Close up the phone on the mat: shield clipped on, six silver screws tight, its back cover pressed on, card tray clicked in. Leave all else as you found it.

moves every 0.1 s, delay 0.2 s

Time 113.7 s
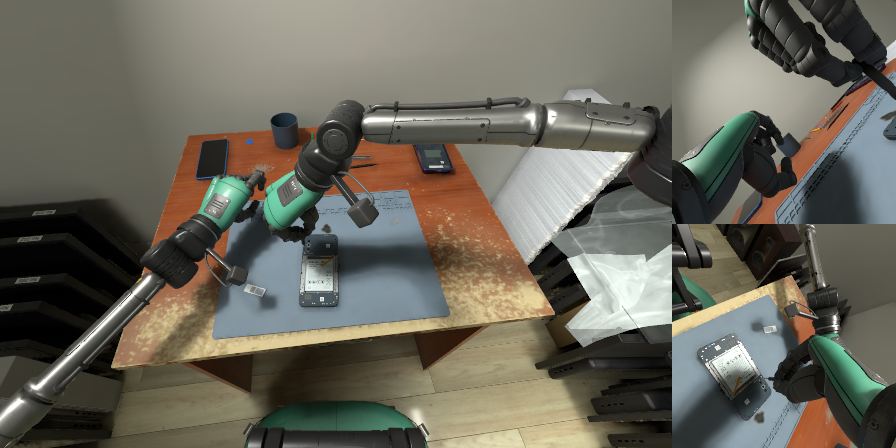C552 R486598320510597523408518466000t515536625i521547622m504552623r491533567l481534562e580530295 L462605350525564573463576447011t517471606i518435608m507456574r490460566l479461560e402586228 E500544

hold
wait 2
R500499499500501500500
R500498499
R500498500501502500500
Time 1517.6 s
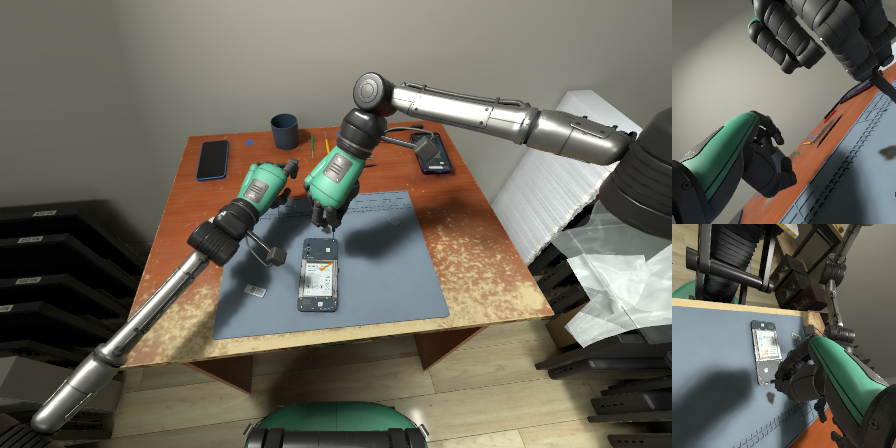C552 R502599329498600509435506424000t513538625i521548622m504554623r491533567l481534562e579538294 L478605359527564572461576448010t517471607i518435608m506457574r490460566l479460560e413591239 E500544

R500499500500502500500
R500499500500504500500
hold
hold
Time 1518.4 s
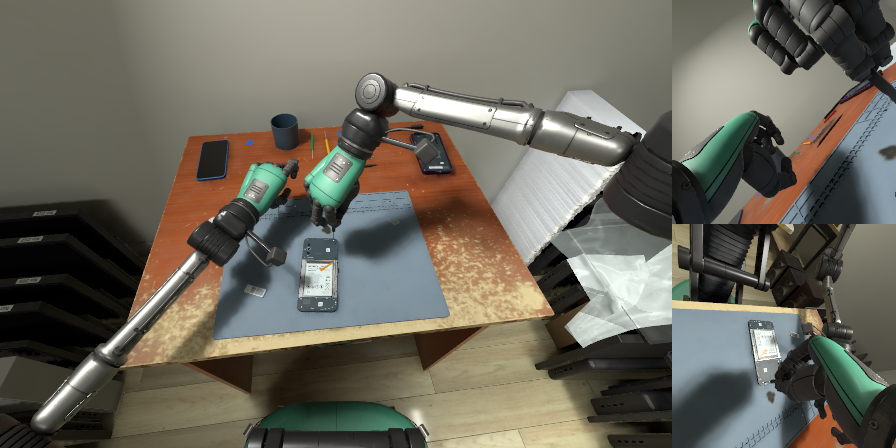C552 R502599329499600509431506428000t513538625i521548622m504554623r491533567l481534562e580538294 L478605359527564572461576448010t517471607i518435608m506457574r490460566l479460560e413591239 E500544

hold
R499499499500502500500
R499499499500504500500
hold
hold
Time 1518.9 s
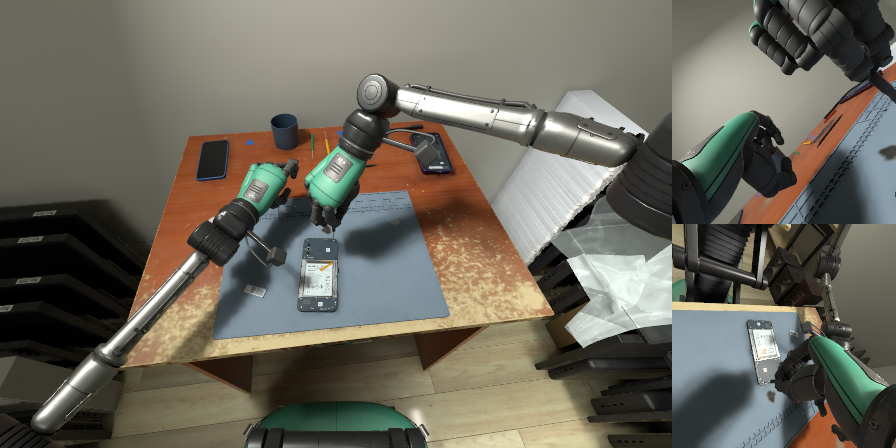C552 R502599329499600509429506430000t513538625i521548622m504554623r491533567l481534562e581538293 L478605359527564572461576448010t517471607i518435608m506457574r490460566l479460560e413591239 E500544

R500500500
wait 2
R500500500500502500500
R500500500500504500500
hold
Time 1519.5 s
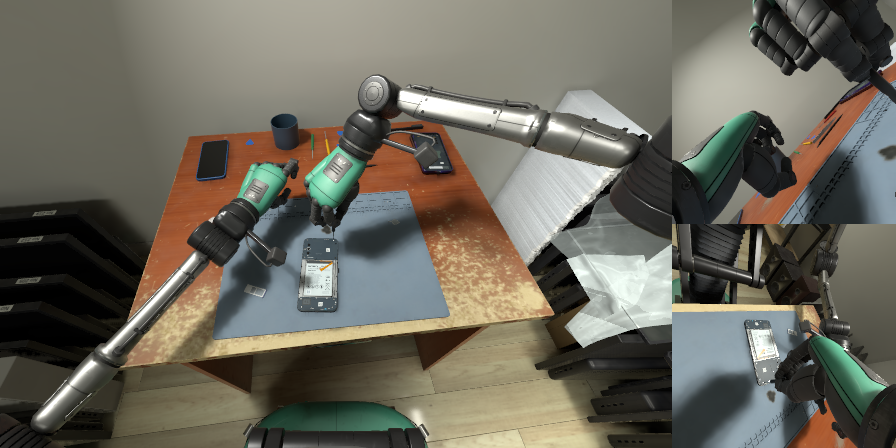C552 R502599329499600510427506431000t513538625i521548622m504554623r491533567l481534562e582538293 L478605359527564572461576448010t517471607i518435608m506457574r490460566l479460560e413591239 E500544

hold
hold
R500499500500501500500
hold
R501498499501498500500
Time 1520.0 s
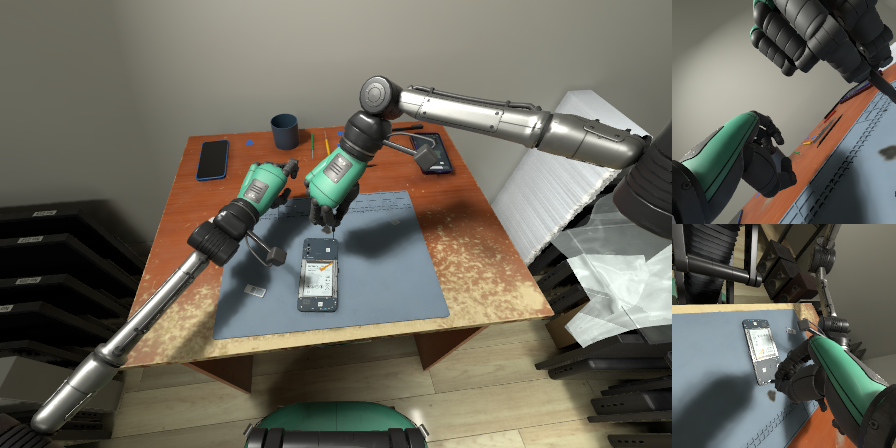C552 R502599329499600509425506434000t513538625i521548622m504554623r491533567l481534562e582538293 L478605359527564572461576448010t517471607i518435608m506457574r490460566l479460560e413591239 E500544

R501498500500493500500
R501498500500484500500e488497505
R501499501500476500500
R501500501501467500500
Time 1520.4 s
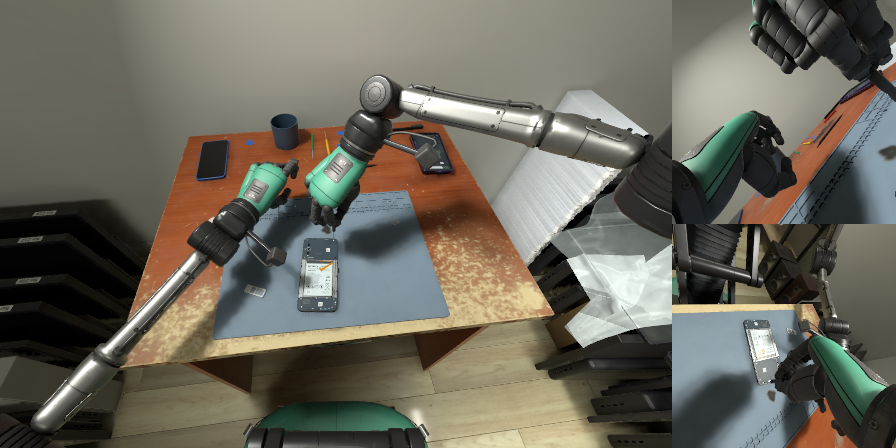C552 R502598329499600510429506430000t513538625i521548622m504554623r491533567l481534562e580537294 L478605359527564572461576448010t517471607i518435608m506457574r490460566l479460560e413591239 E500544

R501500502500462500500
R501500501500463500500e468497507
R501499501500471500500
R501500501
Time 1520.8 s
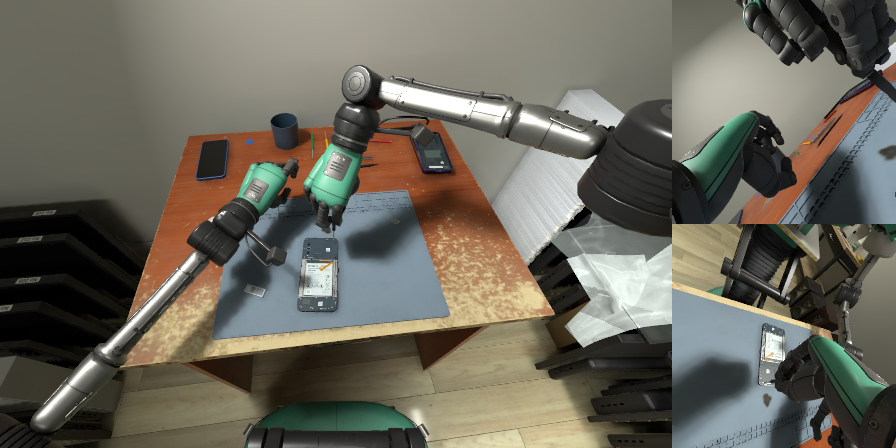C552 R502598329494599508468506406000t513538625i521548622m504554623r491533567l481534562e569537297 L478605358527564572461576448010t517471607i518435608m506457574r490460566l479460560e413591239 E500544

R500501500500497500500
R500501500500504500500
R499500499500506500500
R499500499500505499500
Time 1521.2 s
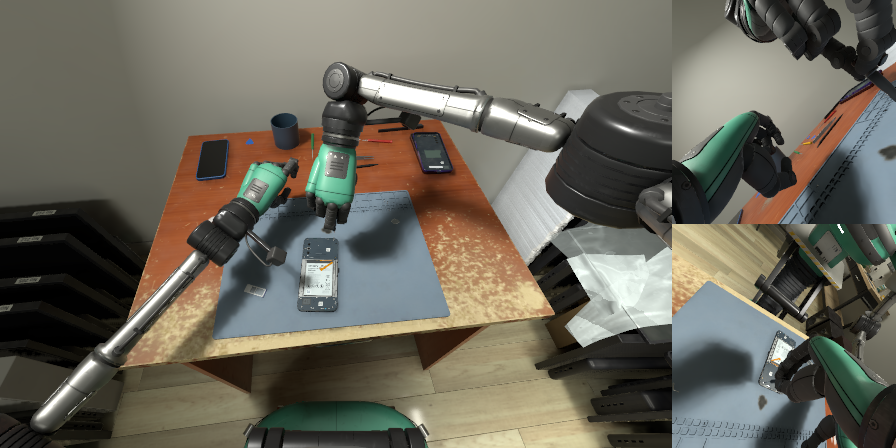C552 R503598330492599507484506401000t513538625i521548622m504554623r491533567l481534562e566537297 L478605358527564572461576448010t517471607i518435608m506457574r490460566l479460560e413591239 E500544

hold
hold
hold
R501500500500502501500
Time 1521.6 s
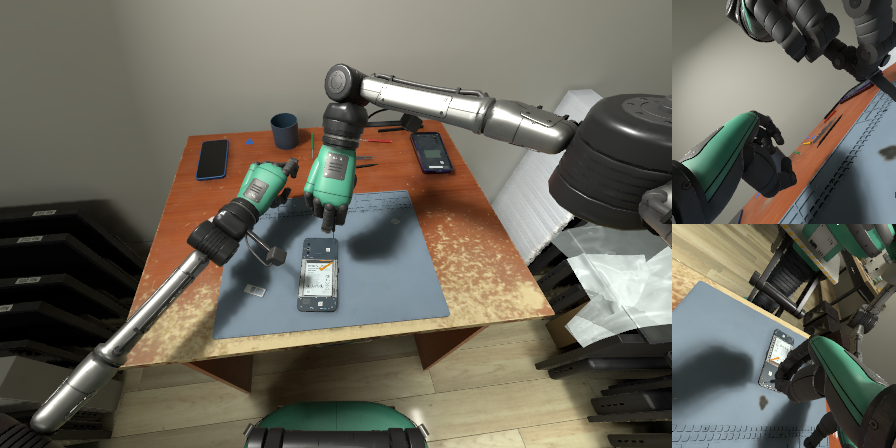C552 R502599329494600507480506402000t513538625i521548622m504554623r491533567l481534562e567537297 L478605358527564572461576448010t517471607i518435608m506457574r490460566l479460560e413591239 E500544

R501500500500504501500
R500500500
hold
hold
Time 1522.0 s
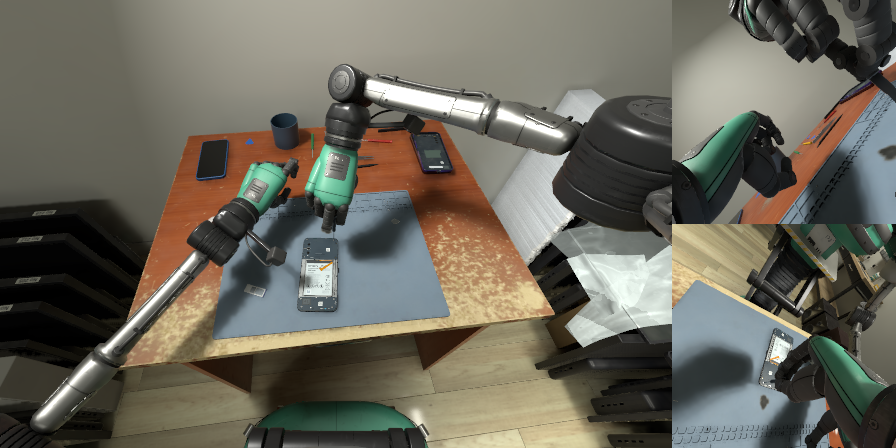C552 R503599330493599508476506403000t513538625i521548622m504554623r491533567l481534562e568537297 L478605358527564572461576448010t517471607i518435608m506457574r490460566l479460560e413591239 E500544

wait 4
R500499500
R500499500500501500500
R500499500500502500500
R500500499500504500500
R500500499500504500500
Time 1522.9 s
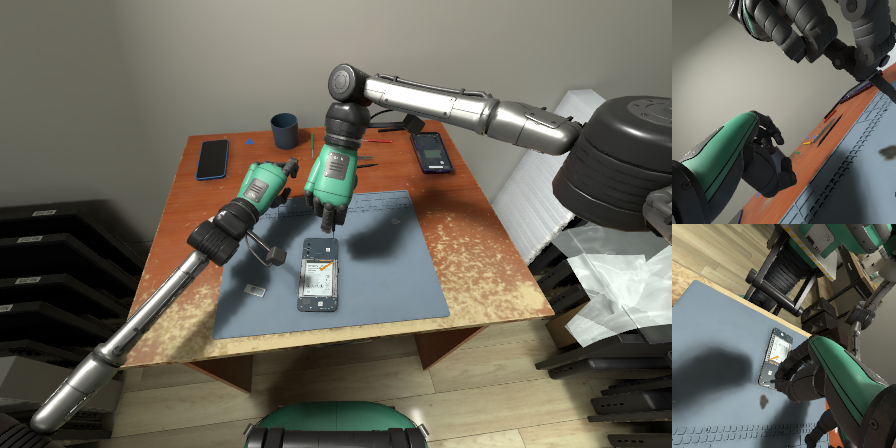C552 R502599330493599508475506403000t513538625i521548622m504554623r491533567l481534562e568537297 L478605358527564572461576448010t517471607i518435608m506457574r490460566l479460560e413591239 E500544

R500500500500503500500
hold
hold
hold
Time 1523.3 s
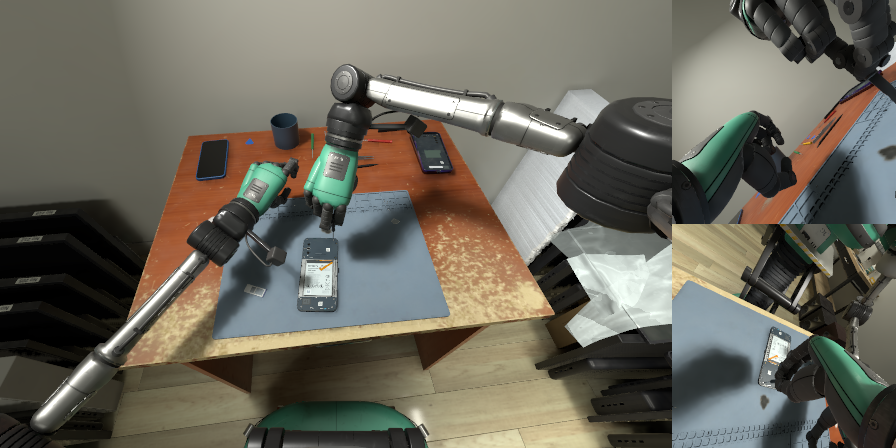C552 R502599329494599508471506404000t513538625i521548622m504554623r491533567l481534562e569537297 L478605358527564572461576448010t517471607i518435608m506457574r490460566l479460560e413591239 E500544

R500499499500502500500
R500499499500504499500
hold
R500500500500501500500
hold
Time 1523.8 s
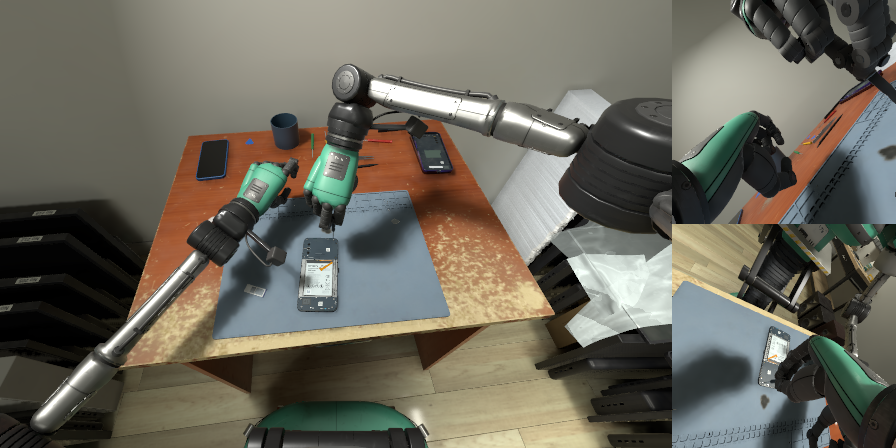C552 R502598329495600508468506405000t513538625i521548622m504554623r491533567l481534562e570537296 L478605358527564572461576448010t517471607i518435608m506457574r490460566l479460560e413591239 E500544

hold
hold
R500500499500502500500
R500500499500504500500
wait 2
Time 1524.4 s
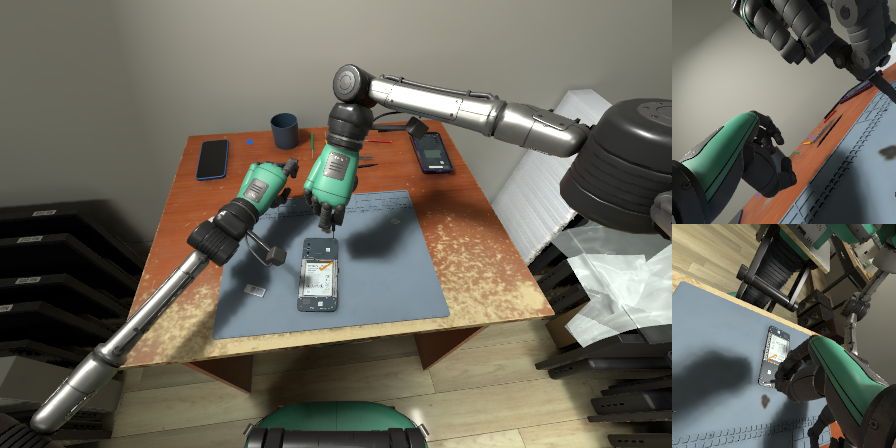C552 R502599329495600508466506406000t513538625i521548622m504554623r491533567l481534562e571538296 L478605358527564572461576448010t517471607i518435608m506457574r490460566l479460560e413591239 E500544

R500499500500502500500
R500499500500504500500
hold
hold
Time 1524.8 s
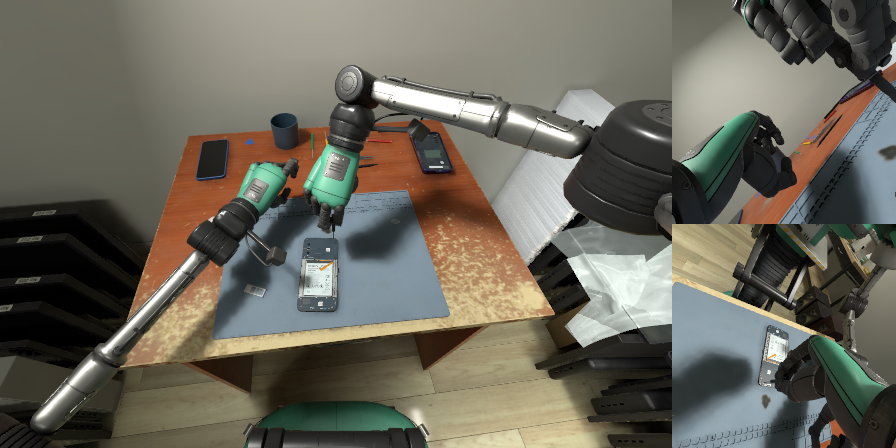C552 R502599329495600508463506407000t513538625i521548622m504554623r491533567l481534562e572538296 L478605358527564572461576448010t517471607i518435608m506457574r490460566l479460560e413591239 E500544

hold
hold
R500501500
hold
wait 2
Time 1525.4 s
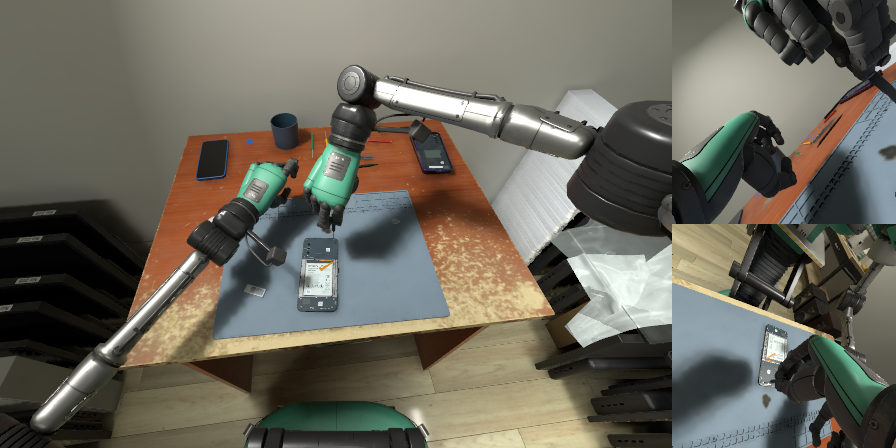C552 R502599329495599509461506408000t513538625i521548622m504554623r491533567l481534562e572538296 L478605358527564572461576448010t517471607i518435608m506457574r490460566l479460560e413591239 E500544

hold
hold
hold
hold
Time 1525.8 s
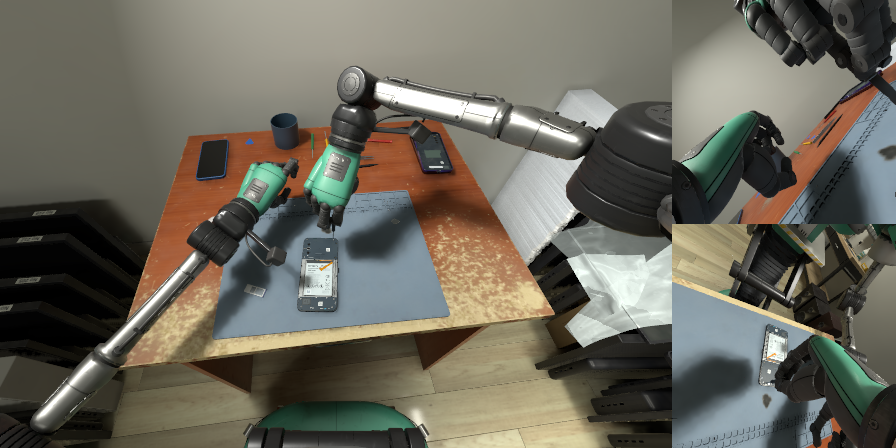C552 R502599329495599509462506408000t513538625i521548622m504554623r491533567l481534562e572538296 L478605358527564572461576448010t517471607i518435608m506457574r490460566l479460560e413591239 E500544

hold
R500499499
R500498499
R500498500500501500500e501495500
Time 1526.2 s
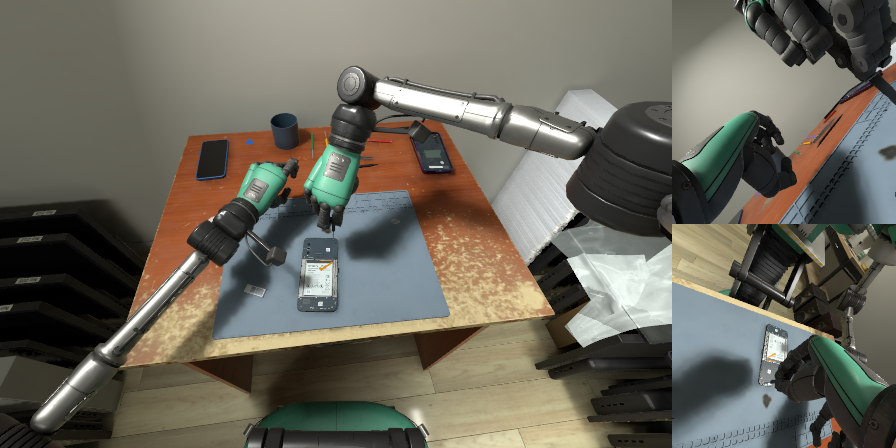C552 R502599329495600509462506408000t513538625i521548622m504554623r491533567l481534562e572538296 L478605358527564572461576448010t517471607i518435608m506457574r490460566l479460560e413591239 E500544

R500499500500502500500
R500500500500503500500
R500500499500504500500
hold
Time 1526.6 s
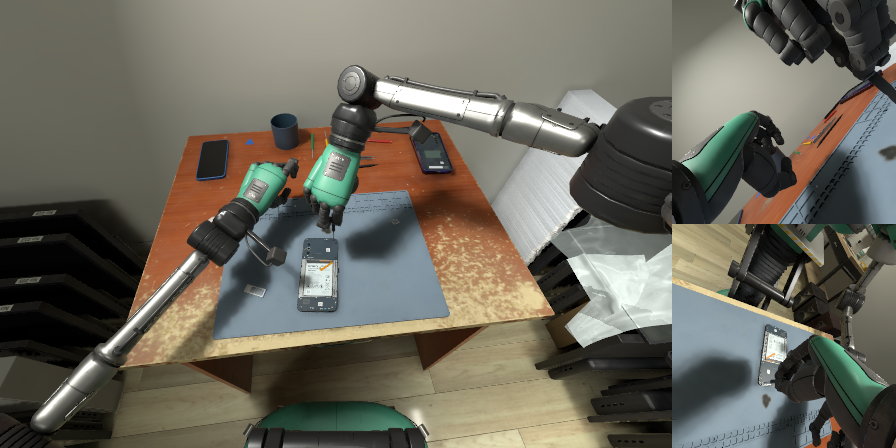C552 R502599329495600509459506409000t513538625i521548622m504554623r491533567l481534562e572537296 L478605358527564572461576448010t517471607i518435608m506457574r490460566l479460560e413591239 E500544

hold
hold
R500500500500502500500
R500500500500504500500
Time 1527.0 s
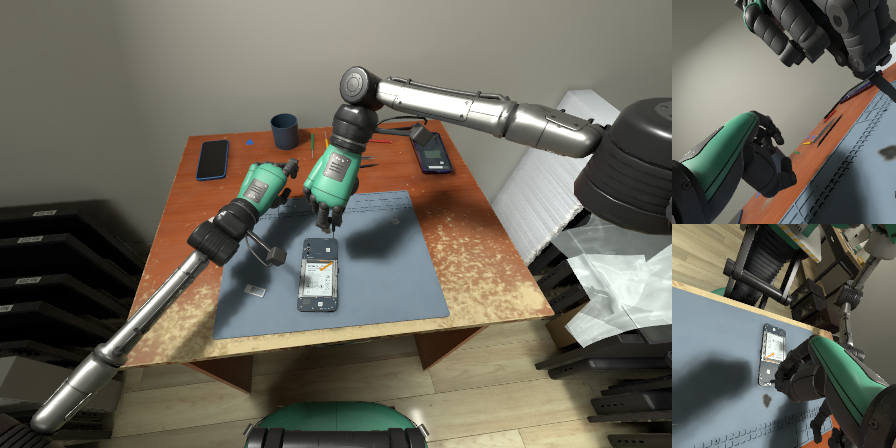C552 R502599329495599509457506410000t513538625i521548622m504554623r491533567l481534562e573537296 L478605359527564572461576448010t517471607i518435608m506457574r490460566l479460560e413591239 E500544

hold
hold
hold
R500500499500502500500
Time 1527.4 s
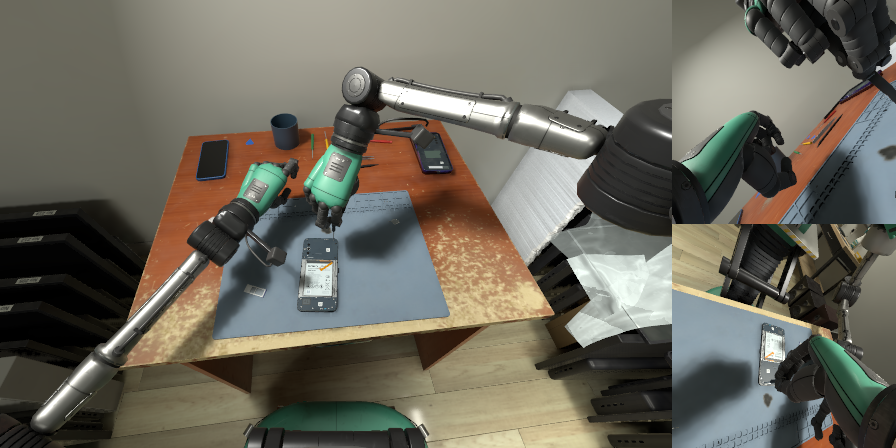C552 R502599329496599509454506411000t513538625i521548622m504554623r491533567l481534562e574537296 L478605359527564572461576448010t517471607i518435608m506457574r490460566l479460560e413591239 E500544

R500500499500504500500
hold
R500499500
hold
hold
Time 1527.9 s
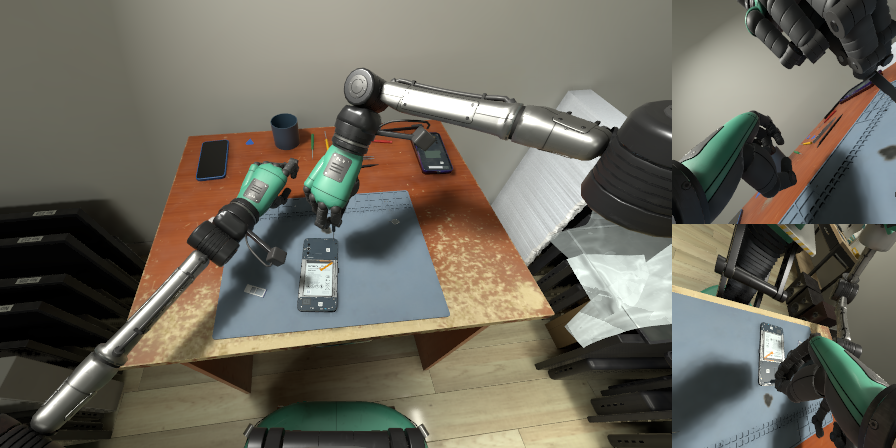C552 R502599329496599509451506413000t513538625i521548622m504554623r491533567l481534562e575537295 L478605359527564572461576448010t517471607i518435608m506457574r490460566l479460560e413591239 E500544

R500500500
R500501500
hold
hold
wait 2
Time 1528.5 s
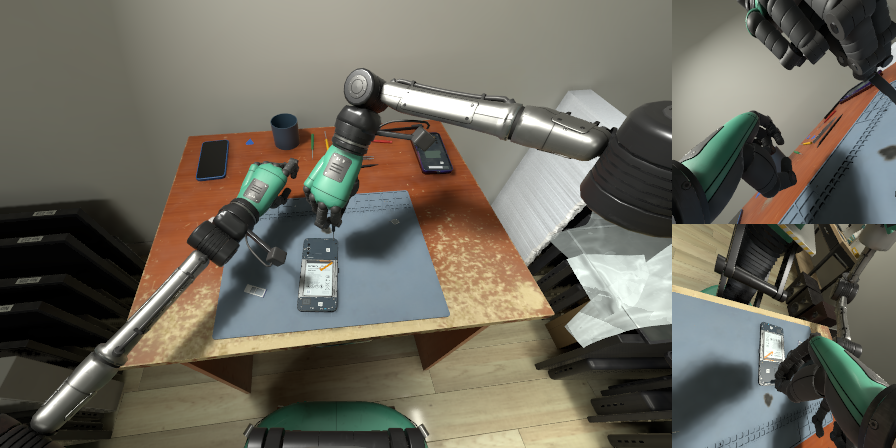C552 R502599329496599509451506413000t513538625i521548622m504554623r491533567l481534562e575537295 L478605359527564572461576448010t517471607i518435608m506457574r490460566l479460560e413591239 E500544

hold
hold
R500499499
R500498499
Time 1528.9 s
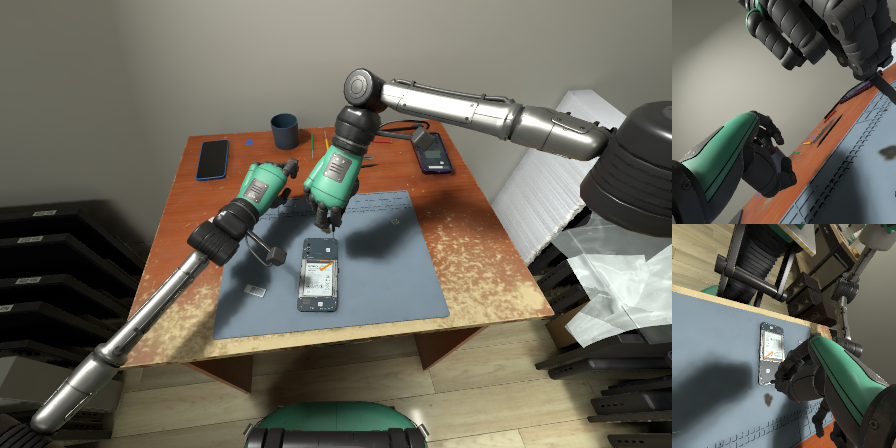C552 R502599329496599509451506413000t513538625i521548622m504554623r491533567l481534562e575538295 L478605359527564572461576448010t517471607i518435608m506457574r490460566l479460560e413591239 E500544

R500498500500501500500
R500499500500502500500
R500500500500504500500
R500500499500504500500
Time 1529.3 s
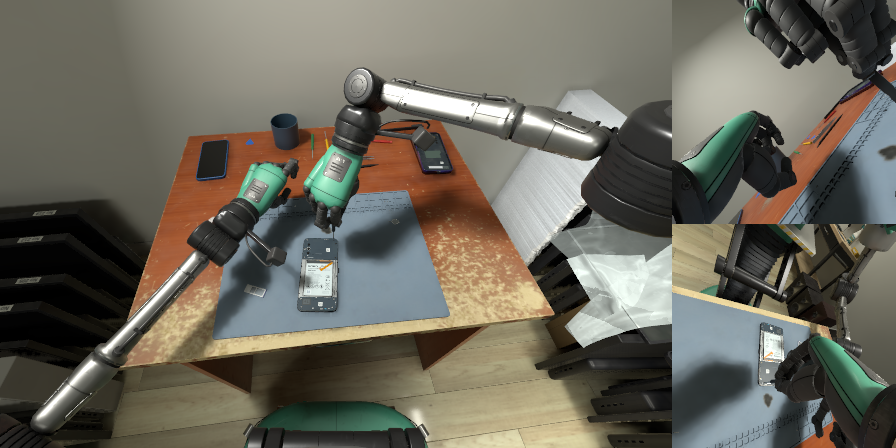C552 R502599329496599509450506414000t513538625i521548622m504554623r491533567l481534562e575537295 L478605359527564572461576448010t517471607i518435608m506457574r490460566l479460560e413591239 E500544

R500500500500503500500
hold
hold
hold
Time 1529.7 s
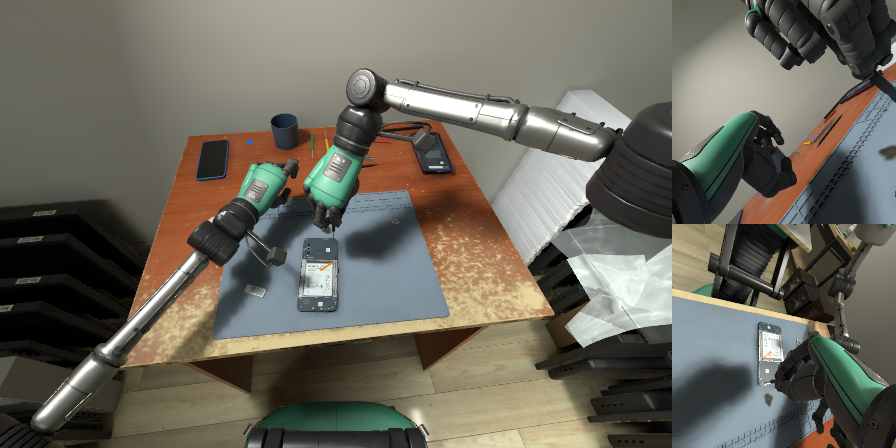C552 R502599329496599509446506416000t513538625i521548622m504554623r491533567l481534562e576538295 L478605358527564572461576448010t517471607i518435608m506457574r490460566l479460560e413591239 E500544

R500500499500502500500
R500500499500504500500
hold
R500499500
hold
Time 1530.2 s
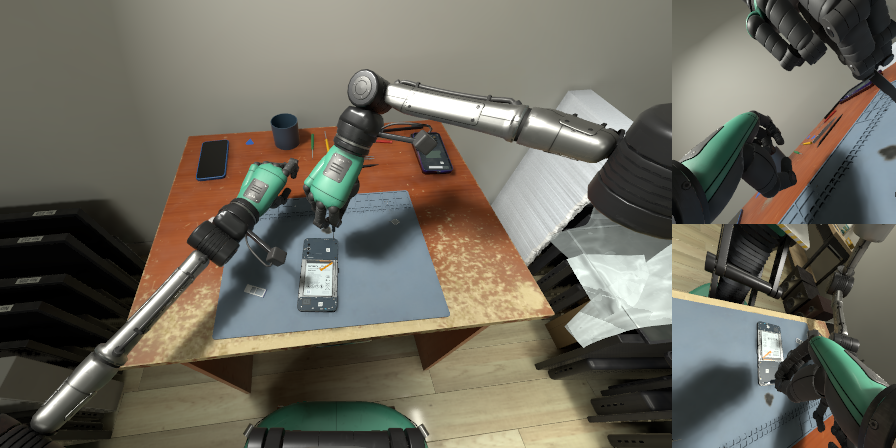C552 R502599329497600509443506418000t513538625i521548622m504554623r491533567l481534562e577538295 L478605358527564572461576448010t517471607i518435608m506457574r490460566l479460560e413591239 E500544

hold
R500500499500502500500
R500500499500504500500
hold
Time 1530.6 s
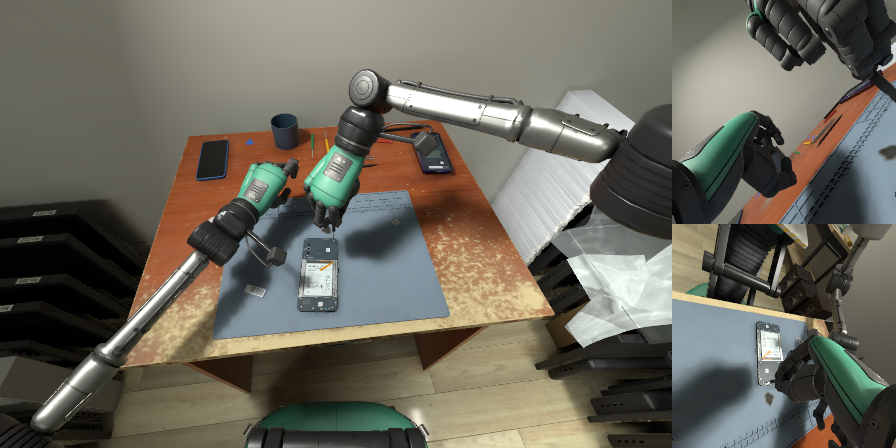C552 R502599329497600509443506418000t513538625i521548622m504554623r491533567l481534562e577538295 L478605359527564572461576448010t517471607i518435608m506457574r490460566l479460560e413591239 E500544

R500499500
hold
hold
R500500500500502500500
R500500500500504500500
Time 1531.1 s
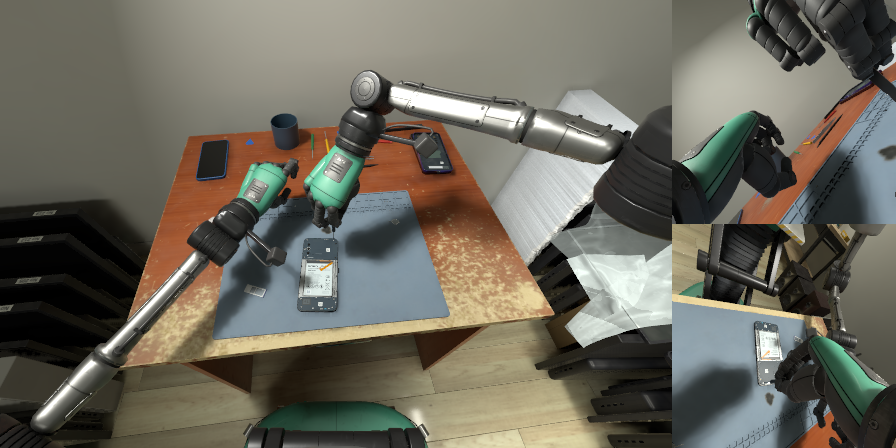C552 R502599329497600509440506420000t513538625i521548622m504554623r491533567l481534562e578538294 L478605359527564572461576448010t517471607i518435608m506457574r490460566l479460560e413591239 E500544

hold
hold
hold
R500499499500502500500
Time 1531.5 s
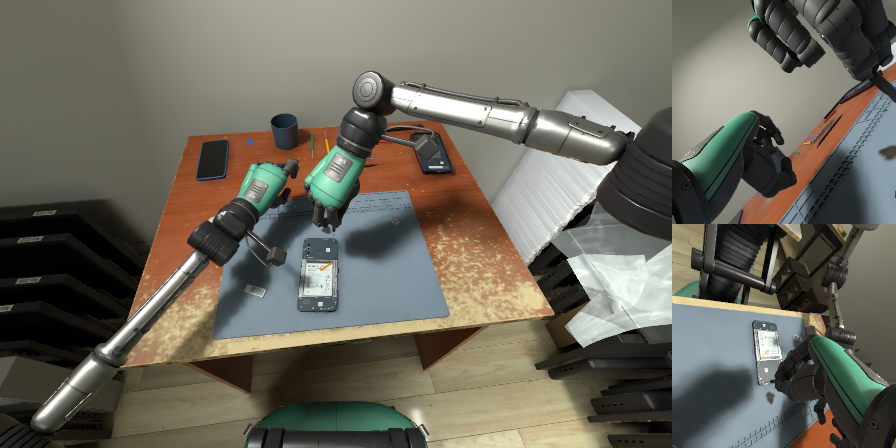C552 R502599329497600510438506422000t513538625i521548622m504554623r491533567l481534562e579538294 L478605359527564572461576448010t517471607i518435608m506457574r490460566l479460560e413591239 E500544

R500499499500504500500
hold
hold
R499500500500502500500
R499500500500504500500
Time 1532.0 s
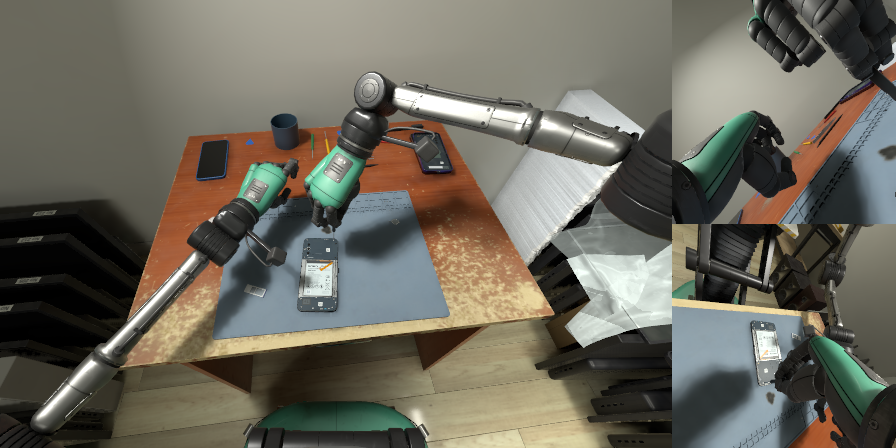C552 R502599329498600510435506424000t513538625i521548622m504554623r491533567l481534562e580538294 L478605358527564572461576448010t517471607i518435608m506457574r490460566l479460560e413591239 E500544

hold
hold
hold
R500500500500502500500
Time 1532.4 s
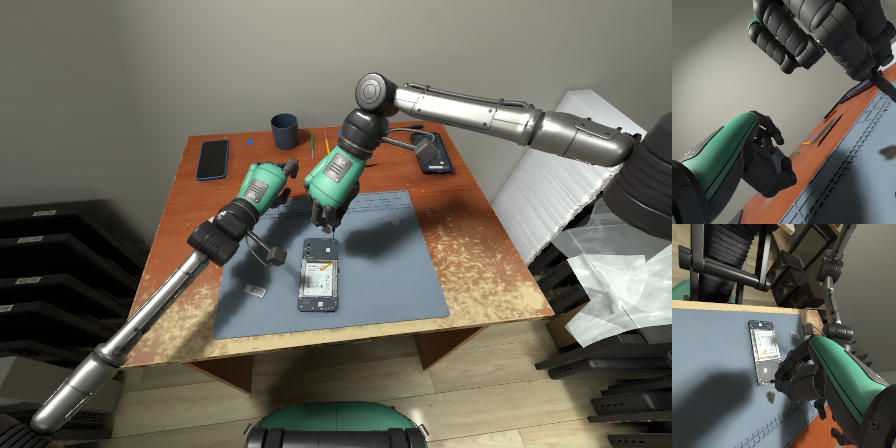C552 R502599329498600510432506427000t513538625i521548622m504554623r491533567l481534562e580538294 L478605358527564572461576448010t517471607i518435608m506457574r490460566l479460560e413591239 E500544

R500500500500503500500
R500499500500503500500
hold
hold
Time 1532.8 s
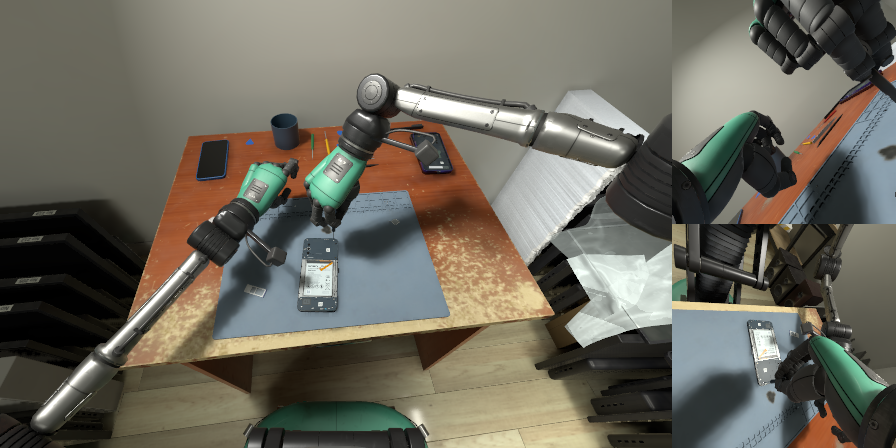C552 R502599329498600510430506429000t513538625i521548622m504554623r491533567l481534562e581538293 L478605359527564572461576448010t517471607i518435608m506457574r490460566l479460560e413591239 E500544

hold
R500500499500502500500e502496500
R500500499500503500500
R500500500500503500500
hold
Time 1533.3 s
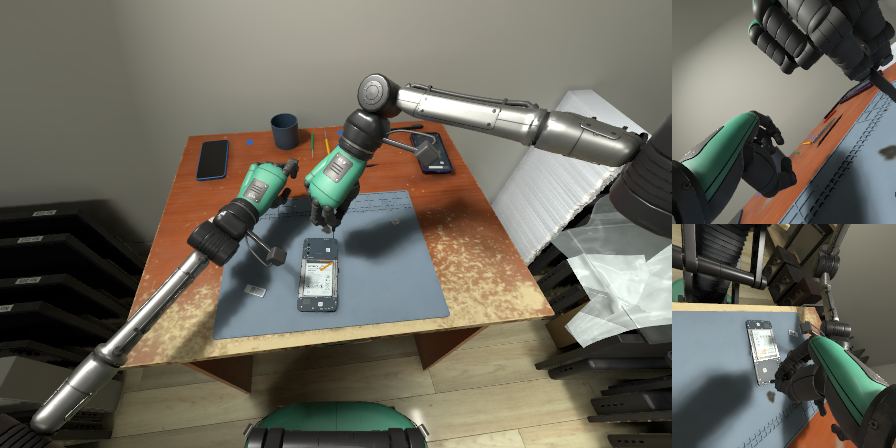C552 R502599328499600510428506431000t513538625i521548622m504554623r491533567l481534562e582537293 L478605358527564572461576448010t517471607i518435608m506457574r490460566l479460560e413591239 E500544

hold
hold
R500499499500502500500
R500499499500503500500
R500499500500503500500
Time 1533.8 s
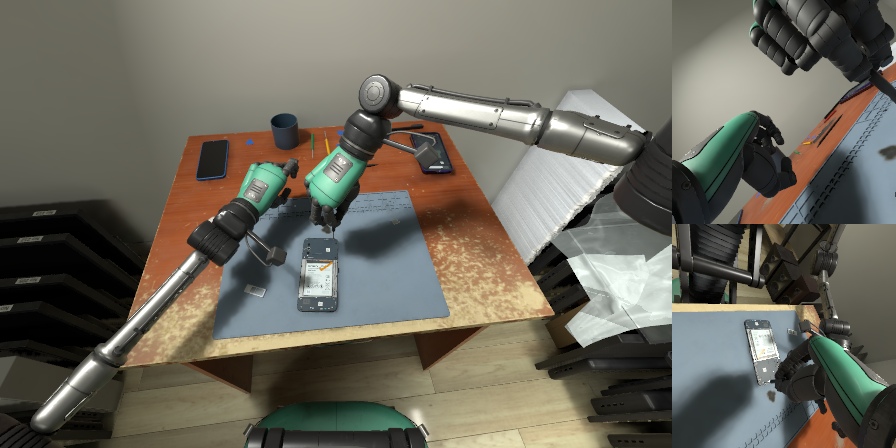C552 R502599328499600510427506432000t513538625i521548622m504554623r491533567l481534562e582537293 L478605358527564572461576448010t517471607i518435608m506457574r490460566l479460560e413591239 E500544

R500500500
R500500500
hold
hold
R500499500500501500500
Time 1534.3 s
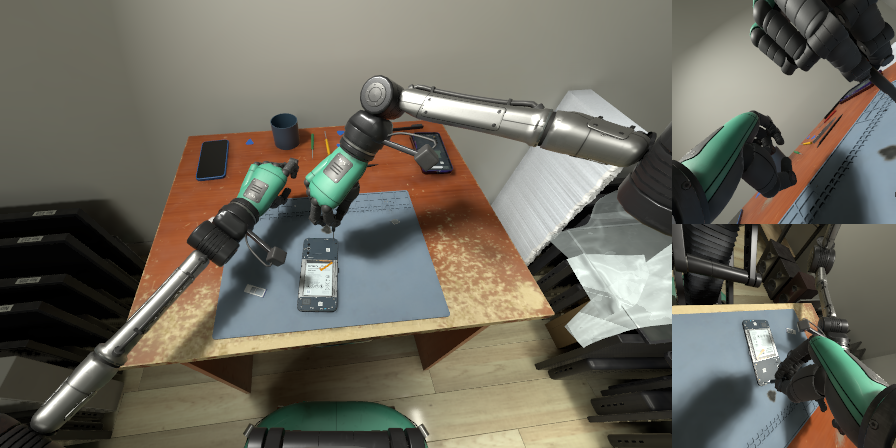C552 R502599328499600510425506434000t513538625i521548622m504554623r491533567l481534562e583537293 L478605359527564572461576448010t517471607i518435608m506457574r490460566l479460560e413591239 E500544

hold
R500499500500498500500
R501498500500492500500
R501498500500484500500
R501499501501476500500
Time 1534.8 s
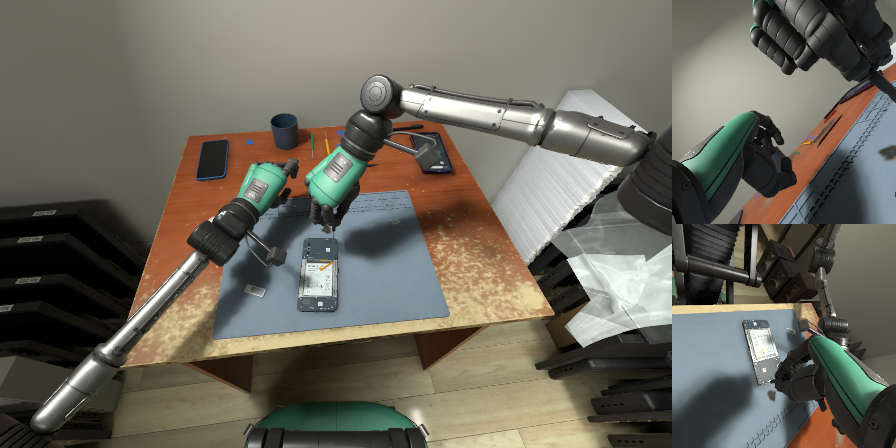C552 R502598329499600510427506432000t513538625i521548622m504554623r491533567l481534562e582537293 L478605358527564572461576448010t517471607i518435608m506457574r490460566l479460560e413591239 E500544

R501500501501467500500e473499508
R502500502500461500500
R501500502500464500500
R501500501500471500500
